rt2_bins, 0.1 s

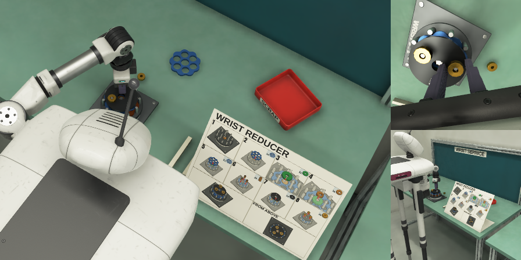R 568 237 102, 0 0 -100, 80 61 0, 31. Base. Camera -302 -385 1791, 44 18 -88, 50 -86 7

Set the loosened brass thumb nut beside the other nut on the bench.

0 128 128 128 128 128 83 183 128 128 128
